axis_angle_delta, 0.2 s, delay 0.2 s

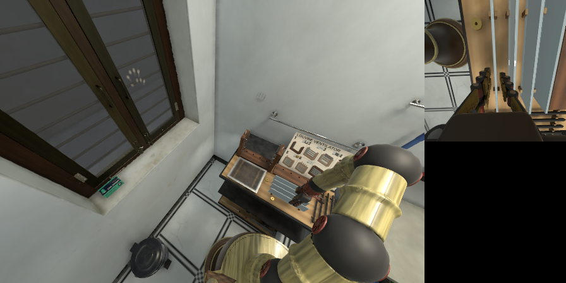R 459 -257 76, 0 1 -100, 93 -36 0, 20. Base. Camera 53 205 1055, 62 14 -77, 22 -97 0

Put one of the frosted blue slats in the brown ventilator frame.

position: 0.0 -0.1 0.0; gripper: 0.0
base: 0.0 0.0 0.0
